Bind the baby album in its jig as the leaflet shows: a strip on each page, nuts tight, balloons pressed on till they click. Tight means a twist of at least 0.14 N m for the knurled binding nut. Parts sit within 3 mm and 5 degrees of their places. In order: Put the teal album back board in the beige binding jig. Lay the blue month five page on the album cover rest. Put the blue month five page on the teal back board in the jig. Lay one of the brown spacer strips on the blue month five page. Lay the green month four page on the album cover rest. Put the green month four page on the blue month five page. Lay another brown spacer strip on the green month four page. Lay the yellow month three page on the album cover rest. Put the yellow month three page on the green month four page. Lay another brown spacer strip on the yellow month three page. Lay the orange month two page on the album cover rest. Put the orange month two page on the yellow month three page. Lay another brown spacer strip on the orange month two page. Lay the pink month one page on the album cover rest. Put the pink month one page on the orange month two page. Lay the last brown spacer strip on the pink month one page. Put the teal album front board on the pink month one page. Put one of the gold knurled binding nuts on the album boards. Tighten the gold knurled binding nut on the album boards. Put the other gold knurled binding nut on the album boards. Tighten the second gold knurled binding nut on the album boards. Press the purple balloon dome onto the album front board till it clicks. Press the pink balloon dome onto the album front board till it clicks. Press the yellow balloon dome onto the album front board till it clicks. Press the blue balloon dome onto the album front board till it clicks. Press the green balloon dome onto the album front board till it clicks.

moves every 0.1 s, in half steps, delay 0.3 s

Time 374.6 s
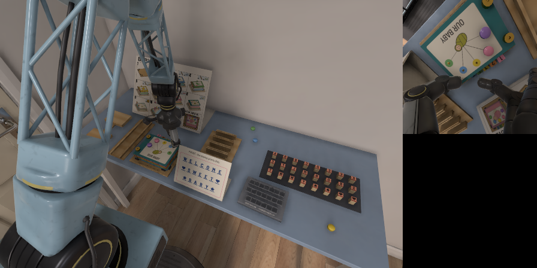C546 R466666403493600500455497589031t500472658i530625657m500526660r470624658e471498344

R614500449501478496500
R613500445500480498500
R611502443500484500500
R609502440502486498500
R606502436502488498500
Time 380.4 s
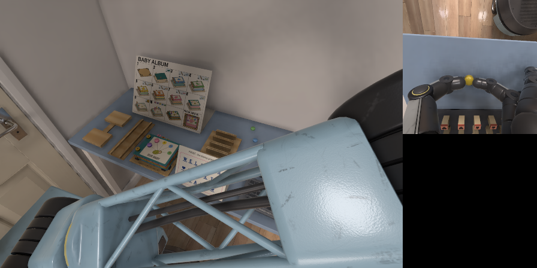C546 R601682314497600502410497543013t500479658i530616664m500515660r470616663e538527270

R487476508500508500500t500506497i500496502
R475452519500514500500t500507497i500499500m500490495r500499501
R457430532500524500500i500502498m500489494r500502499
R444420543500532500500t500508496i500503498m500488493
R430424555498538500500
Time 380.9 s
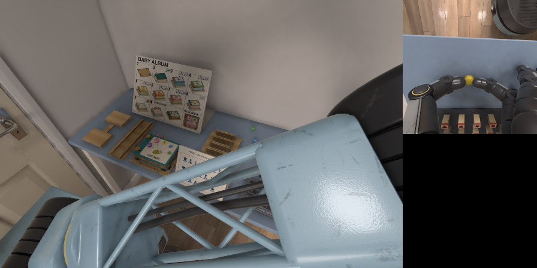C546 R599679315497600502411497546012t500479658i530605671m500515660r470606671e535523271

R419434563498542500500t500509496m500486493
R414446569500546502500
R410452568500546502500t500510495i500499501m500485492r500499500
R408458570500544502500i500498501m500484491r500499501
R407462572500544502500
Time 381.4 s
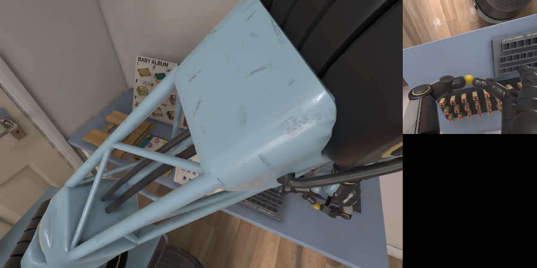C546 R582660329499600502432498573012t500480658i530608669m500515660r470608670e517504283

R407466572500544502500t500511494i500497502m500482490r500498501
R407468572500542500500
R407468574500540500500t500512493i500497502m500481488r500497501
R407470574500540502500
R407474574500538502500t500513493i500497502m500480487r500498502e443478533
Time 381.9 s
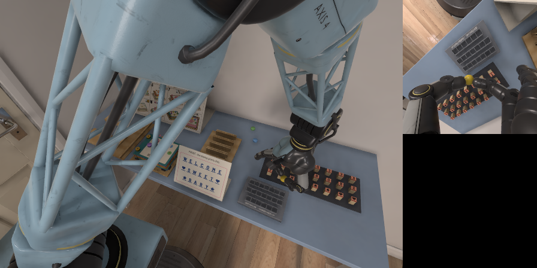C546 R557649347500600503468497595012t500480658i530606670m500515661r470606671e498492298

R407476576500536500500
R405480576500534500500t500514492i500497501m500478486r500497502
R403484575500532502500
R403490573500528502500t500514491i500497501m500477485
R403496571502526500500t500515491i500498501m500476484r500498501
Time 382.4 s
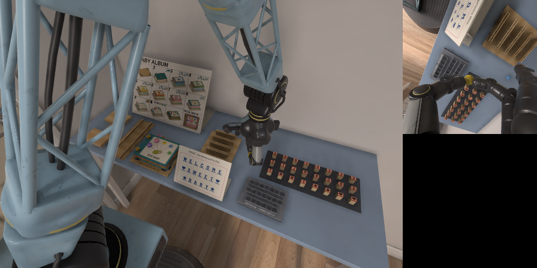C546 R532642368501600502504498600012t500480659i530602673m500515661r470603673e482485308

R400506569502524500500i500498502r500497501
R398514565500522502500
R399524561500518502500t500516490i500497502m500474483r500496501
R398534555502514500500
R397542546502512500500
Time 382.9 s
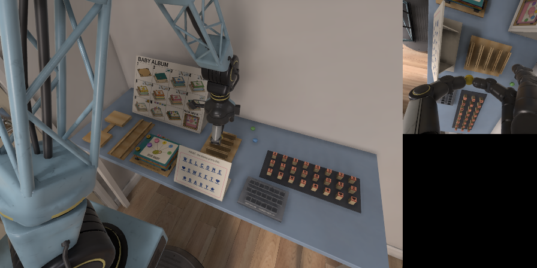C546 R505641387502600502529497596012t500480659i530599674m500515661r470599675e470485319

R400548541502510500500
R403556533500506500500i500498500r500499501
R403562527500504500500
R408564520502504500500
R417560513
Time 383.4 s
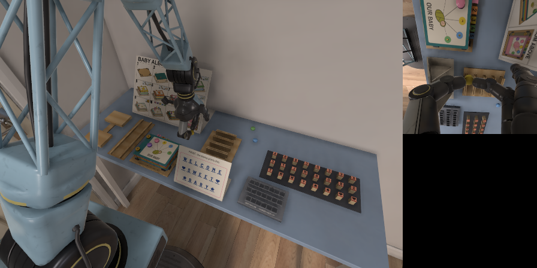C546 R478652400502600502541498591012t500480659i530596676m500515661r470595675e462489335

R439544506
R461530505
R478518501
R488510500
hold
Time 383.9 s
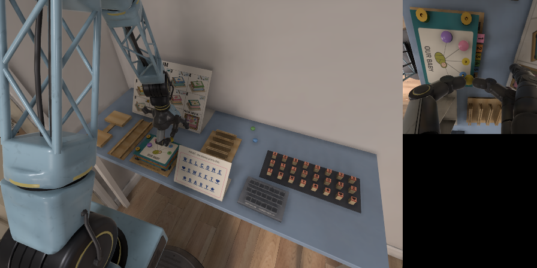C546 R457667404502600502543497590012t500480659i530594676m500515661r470595676e453496349

R498500500
R500500500
hold
hold
R492500503
R483500506
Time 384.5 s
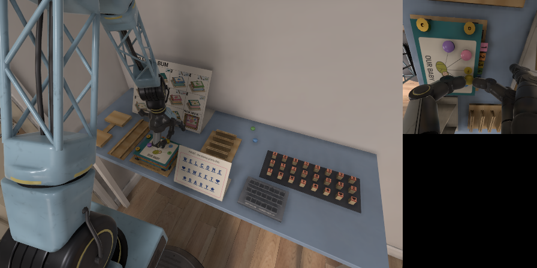C546 R454669404502600502543497590012t500480659i530594676m500515661r470595676e453497350

R481502505
R485502504
R492502501
R496502501
R498506500
R500508500
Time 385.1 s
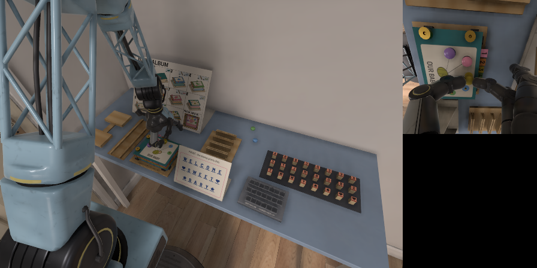C546 R451669405502600502543497590012t500480659i530594676m500515661r470595676e450497351

R500508500
R500506500
R500508500
R500512500
R500516500
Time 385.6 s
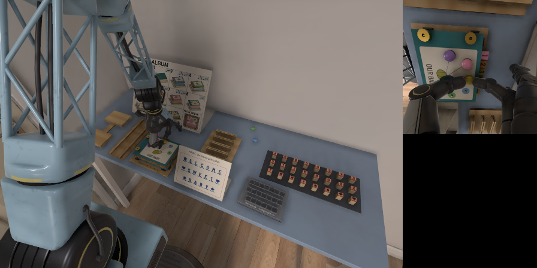C546 R450671405501600502543497590012t500480659i530594676m500515661r470595676e450498352

R500520500
hold
hold
R500510500t500513494m500480489
R500502500t500504498m500493497
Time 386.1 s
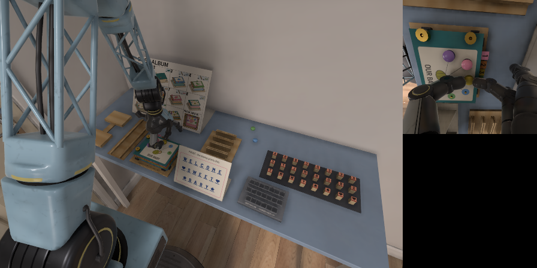C546 R450672405502600503543497590013t500479658i530594676m500515660r470595676e450499353

R498500498t500499500m500500501
R498500498m500501500
R498498500m500501500
R500496500t500498500m500502500
R500492500t500496500i500502499m500504500r500502499e509496493
R500486500t500493500i500514493m500508500r500514492e510492489
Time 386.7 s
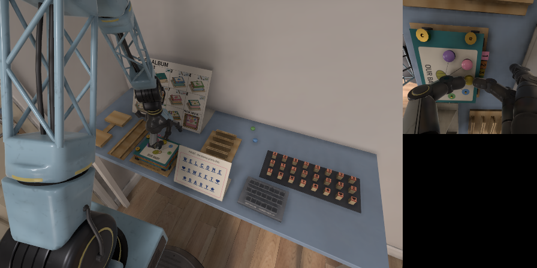C546 R450671405501600502543497590014t500479658i530594676m500516660r470595676e450498353

R502480500t500493500i500520489m500509500r500520489e504488484
R504474501t500496500i500517490r500520488
R524472499i500515490r500516489
R549468497i500512491r500511492
R577460496r500507494
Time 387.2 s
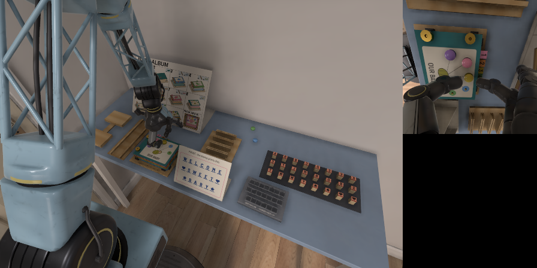C546 R450667405502600503543497590030t500472658i530612667m500525660r470613666e451496349

R596452493i500504497
R607452488i500503497r500502498
R611458485498498502500i500502498r500505496
R613466485498490500500
R617478486500484500500r500503497
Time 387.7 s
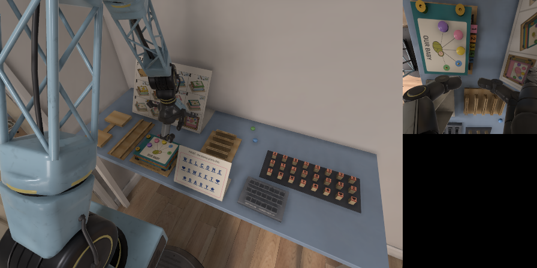C546 R471656404501600503542497590031t500471658i530623658m500526661r470621661e461491338

R616492490500476500500
R618506494500468500500
R617520504500458500500
R616532510500450500500
R612542520500444500500
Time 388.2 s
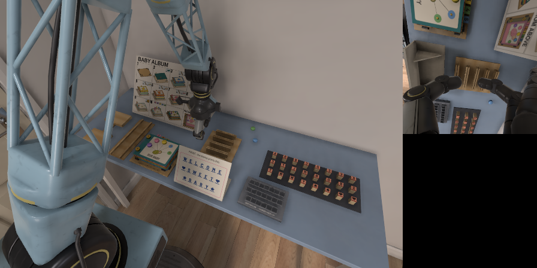C546 R502651401500600503525497597031t500471658i530625657m500526661r470625657e478492330

R608546525502442500500
R605548529502442498500e598568503
R605548531502446498500e593574503
R601546530502452500500
R591540527502460500500
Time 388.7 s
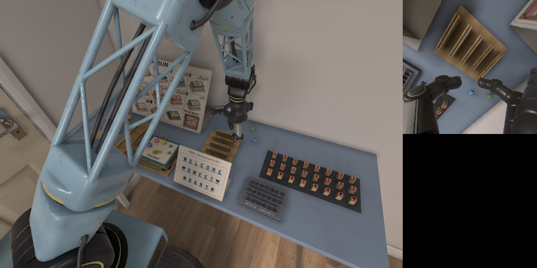C546 R532662406498600502474497596031t500471658i530625657m500526661r470625657e504508332

R568528519502472498500
R543516512502484498500
R523508509
R514504504500498498500
R506504501500500498500
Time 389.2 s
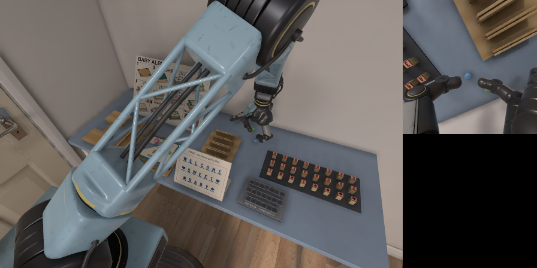C546 R553671412497600502444496583031t500471658i530625657m500526661r470625657e521524332

hold
hold
hold
hold
R500518502
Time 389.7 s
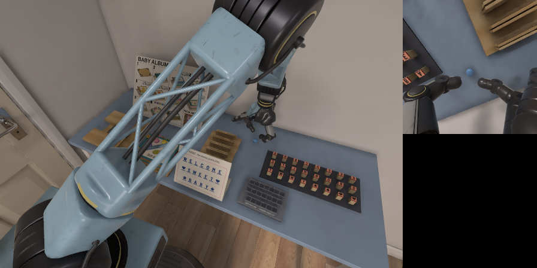C546 R555672413498600503444497583031t500471658i530625657m500526661r470625657e521525333

R497538504
R497546504500498500500
R500538502
R500528500
R500524500
hold
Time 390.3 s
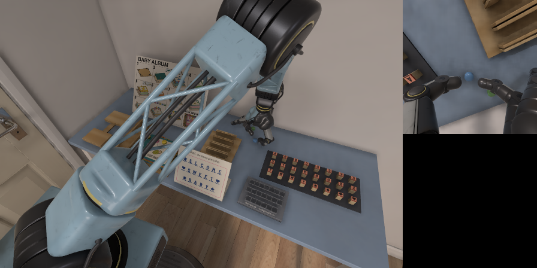C546 R555680413498600502443497582031t500471658i530625657m500526661r470625657e523530336

R500504500
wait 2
R500498500t500501501m500498500
R500494500m500498499
R500494500t500502499i500497503m500495498r500497503
Rt500505498i500493506m500493497r500493506
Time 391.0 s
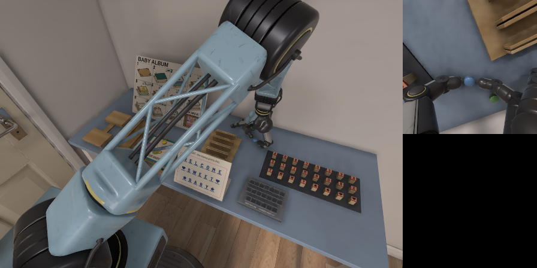C546 R555683413498600503443497582031t500471657i530625657m500526660r470625657e524532337

Rt500501500i500500499m500500501r500500499
Rt500503501m500498502r500502498
Rt500503501i500505496m500497502
Rt500504500
Rt500505500m500495500
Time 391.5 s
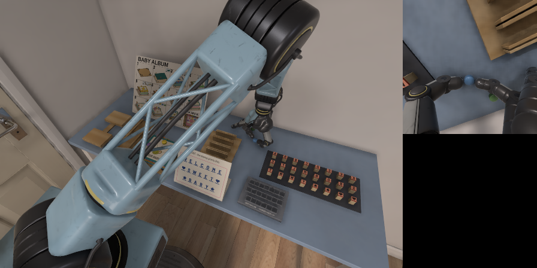C546 R555682413498600503443497582023t500474657i530621660m500521659r470621660e524531336

Rm500495500
Rt500499500m500499500
Rt500500499i500499501m500497498r500499501
Rt500502498i500496504m500495497r500494505
R500500500i500494505r500493506
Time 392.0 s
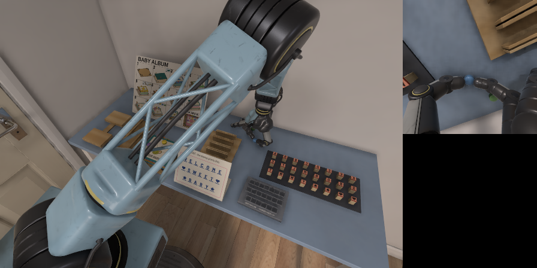C546 R555682413498600503443497582016t500478658i530625657m500517661r470625657e524531336

Rt500503498i500493506m500495498r500492506
Rt500503499i500494505m500496499r500492506
Ri500494504r500492506
Ri500497502r500493505
R498496500500502500500i500498501r500496502
R486476496500512500500i500498501r500501499
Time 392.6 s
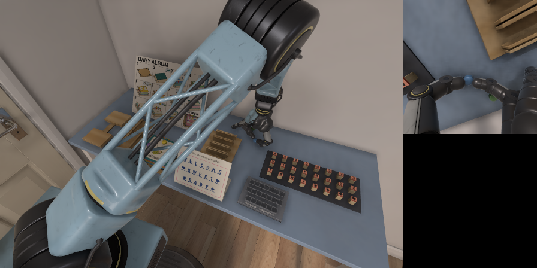C546 R555682413498600503443497582013t500478657i530617664m500515659r470614665e523531336

R471452494500528500500t500504499i500499500m500495498r500504497
R443432490500550500500i500501499r500505497
R421428485500570500500t500505498m500494497
R405442483498580500500t500505498i500501500m500492497r500501500
R399460482498582500500
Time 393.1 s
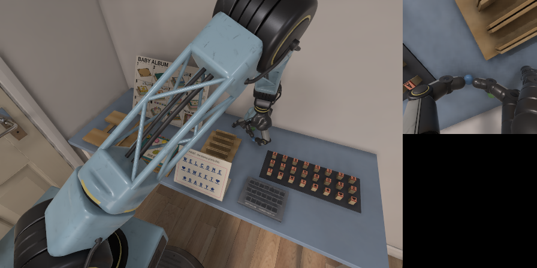C546 R551675413498600503456496590013t500479658i530612666m500515660r470612667e516522336

R397476484498580500500t500506497i500498501m500491496r500498501
R393484483498578500500t500507497i500497502m500490495r500499500
R389492483498574502500t500508496m500489494r500499500
R389498483498566502500i500498501m500488494r500498502
R390502481498558500500
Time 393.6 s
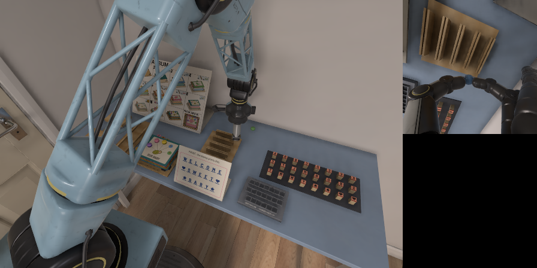C546 R525663408501600504528496596012t500479658i530613666m500515660r470613666e489504340

R385506482500550500500t500509495i500497502m500486493r500496503
R383510482500544500500t500510495m500486492r500499500
R384512480498534500500
R384514480498524502500t500511494i500497502m500484491r500498501
R390516481500512502500m500483491r500496502
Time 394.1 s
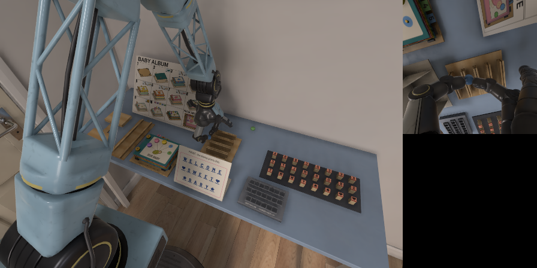C546 R494664403502600502575497566012t500479658i530610668m500515661r470610669e466497345

R404516481500504500500
R429512486500502500500t500512493i500497502m500482489r500496502
R455508492
R475506494t500513492i500497502m500481488r500497502
R486504496
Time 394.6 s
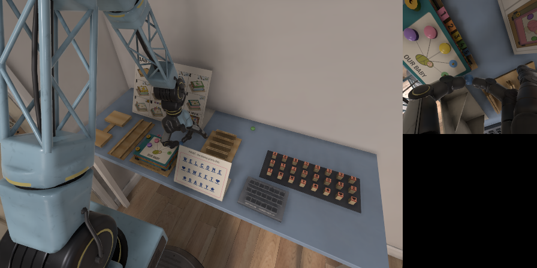C546 R466668398503600502585497553012t500479658i530607670m500515661r470606670e449495348

R492500499t500514492i500498501m500479487r500497502
hold
Rt500515491i500498501m500478486r500497502
Ri500497501m500477486r500497501
hold
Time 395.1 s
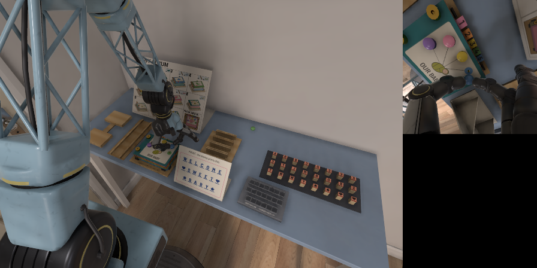C546 R461669397502600502585497553012t500479659i530603673m500515661r470602672e447495348

Rt500516490i500496502m500476484r500497501
hold
Rt500517489i500497502m500475483r500497502
R500500502
R495502507
R490502511
R490502511
R493502507e503504505
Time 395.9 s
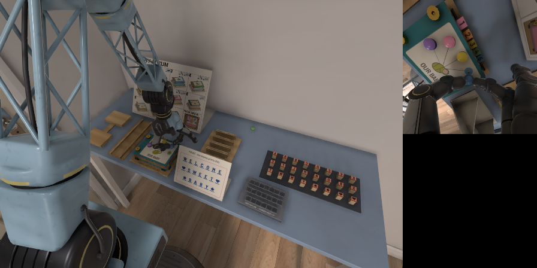C546 R460669397502600502585497553012t500479659i530597676m500515661r470596676e447495349

R497502506
R499504504
R500506500
R500508500
R500508500
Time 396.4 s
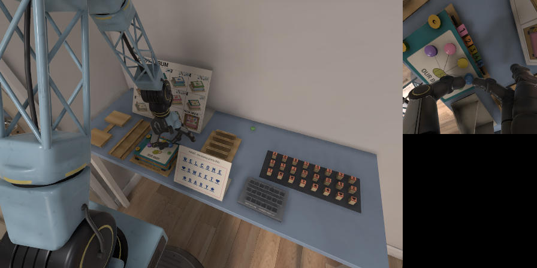C546 R459670399502600501585497553012t500479659i530596676m500515661r470596676e447496350

R500510498
R500514498
R500514498
R500518498
R500520498
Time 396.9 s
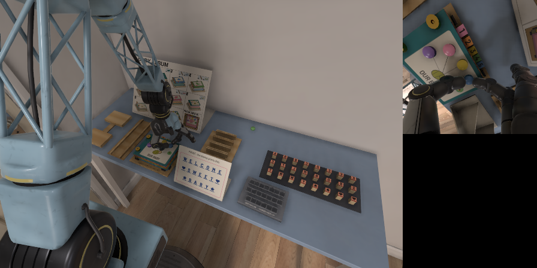C546 R459671400502600502585497553012t500479658i530596676m500515661r470596676e447497351

hold
hold
R500510498t500515493i500499500m500476487r500499500
R500502498t500507497m500488495
R500500498t500500499i500501500m500499500r500501500
R500500498t500499500i500501500m500501500r500501500
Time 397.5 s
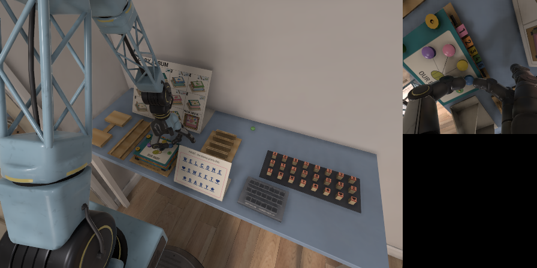C546 R458671400502600502585497553013t500480657i530596676m500516660r470595676e447497352

R500498498
R500496498t500498500m500502500
R500492500t500497500m500502500
R500488500t500494500i500512493m500507500r500513493
R500480500t500493500i500516490m500509500r500517490
R506474501t500495500i500516490r500516490
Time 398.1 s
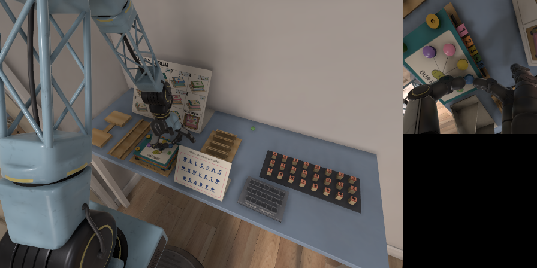C546 R459671399502600502585497553015t500478657i530597676m500517660r470596676e447497351

R527474506i500516489r500516489
R557478512i500512491r500513490
R588478518t500500501i500509493
R610478519500496500500i500505496r500503497
R618486520498478500500i500503497r500505496
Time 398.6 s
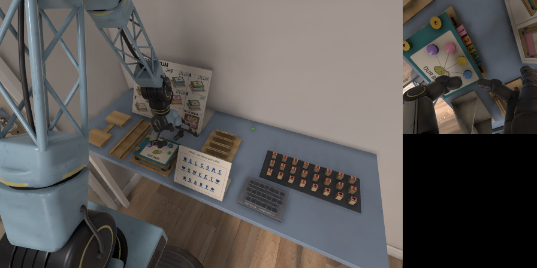C546 R462665400502600502585497553030t500472657i530618663m500526660r470618663e449494346

R616494520498458500500r500505496
R610498521498440498500i500501499r500504496
R606500521500426498500r500501499
R602504524500420498500r500502498
R601506528501416496500i500504496
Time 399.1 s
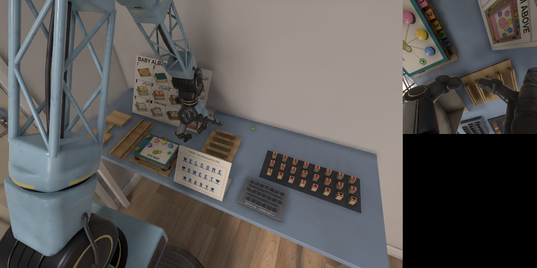C546 R492661406502600501571498570031t500472658i530621660m500526660r470624658e468497344

R599508532501414496500i500503497
R598512536501416496500
R598516540501418496500i500504497
R595518543503418496500e595556485
R593520545505416497500i500502498
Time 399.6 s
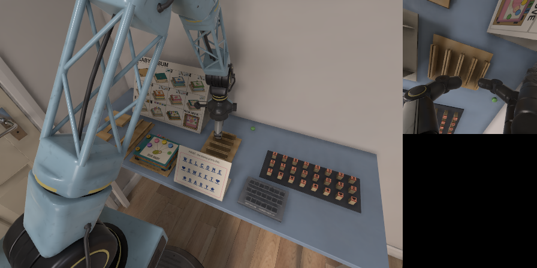C546 R519662413504600503502497600031t500472658i530622659m500526660r470623659e492506342

R593522545505418497500
R584524548504420499500
R573524544504428499500
R554518532504446499500
R533512521504466499500
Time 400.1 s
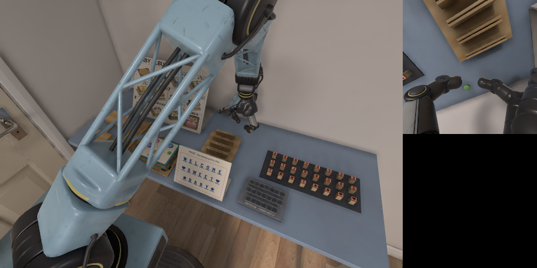C546 R544668425503600507431497572031t500472658i530625657m500526660r470623659e517524338

R516506512502484498500
R511504508
hold
hold
hold
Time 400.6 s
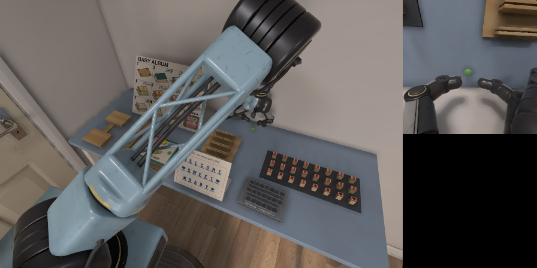C546 R555671432500600509410496543031t500472658i530625657m500526660r470623659e525534337

R500500500
hold
hold
R500520502
R502538502
R502546502
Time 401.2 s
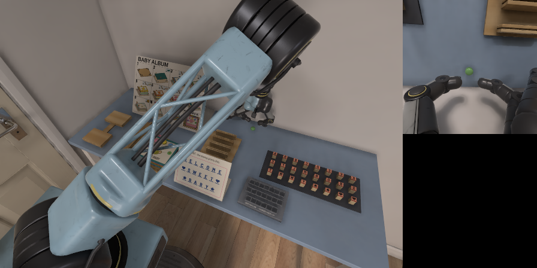C546 R555671432500600509410496543031t500472658i530625657m500526660r470623659e525534337

R500538502
R498530500
R500524500
hold
R500504500
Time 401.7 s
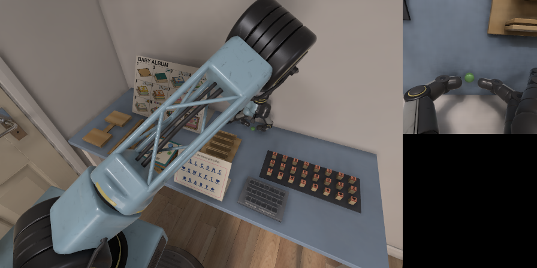C546 R555681433500600509410496543031t500472658i530625657m500526660r470623659e527540341

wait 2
R498498500r500502498
R498494500t500501500i500498502m500497499r500501499
Rt500503499i500493506m500493498r500497502
Rt500505498i500493506m500492497r500493506
Rt500501500i500502498m500500501r500504496
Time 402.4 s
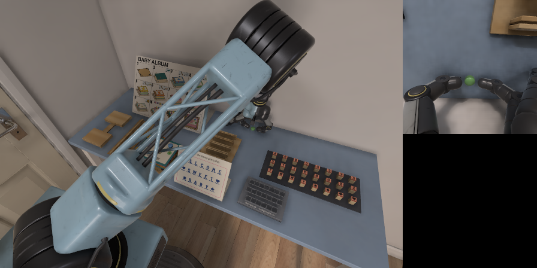C546 R555682433501600509410497543030t500472658i530625657m500526660r470623659e527541341

Rt500503501m500499502
Rt500503501m500497502r500508493
Rt500504500
Rt500505500m500495500
Rm500495500
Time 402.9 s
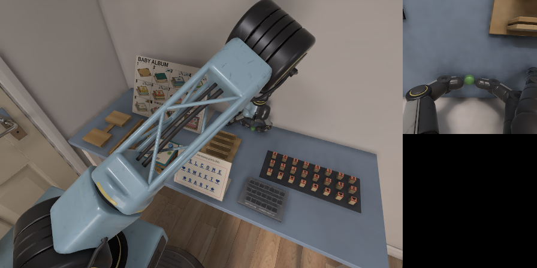C546 R555682433500600509410496543022t500476658i530623658m500521660r470620661e527540341

Rt500500499m500498499
Rt500501498i500496503m500495497r500500499
Ri500493506r500497502
Rt500503499i500493506m500495498r500496503
Ri500492506r500498502
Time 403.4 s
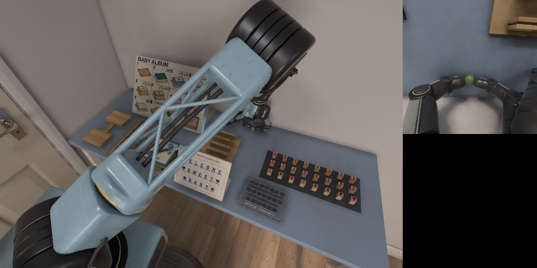C546 R555682433500600509410496543015t500478658i530625657m500517661r470623659e527540341

Ri500492506
Ri500493505r500502499
Ri500494504r500501499
R500498500500502500500i500497502
R493476493500512498500i500499500r500501499
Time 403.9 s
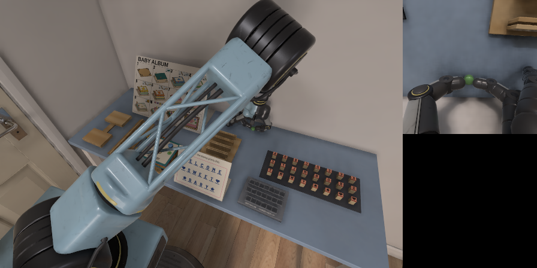C546 R555682433500600509410496543014t500479658i530613666m500516660r470615665e527540341

R480452483500526498500t500504499i500502498m500495498
R463430473500536498500t500504498i500504498m500494497
R448428465500544500500t500505498i500503498m500493497r500499500
R431436458500556500500
R416446452498566500500t500506497m500491496r500497502
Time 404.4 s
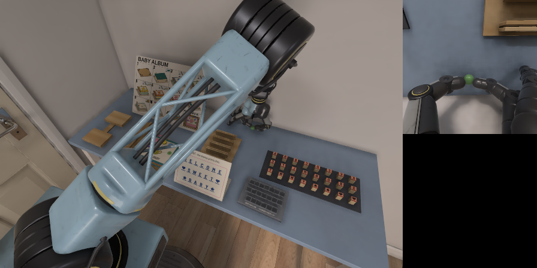C546 R553675430502600509416497555013t500479658i530612666m500516660r470616664e521530339

R411458455498574500500i500499501
R417472458498578502500t500507497i500498501m500490495r500497502
R418482463498578502500i500497502m500489494
R416486464498578500500t500508496i500497502m500488494r500497502e415458515
R412488466498578500500e415464515
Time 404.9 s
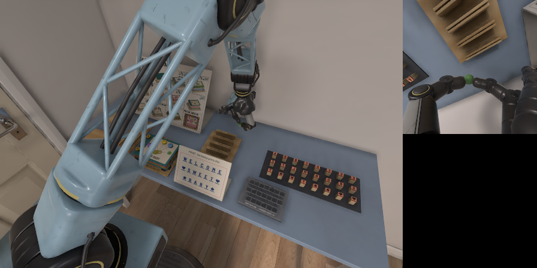C546 R533661419508599507461496592013t500479658i530614666m500516660r470613666e497507339

R410494465498578502500t500509495i500498502m500486493r500498502
R406500465498578502500
R400504464498578500500t500510495i500497502m500485492r500497502
R392508461498574500500
R389512458498568500500t500511494m500483491
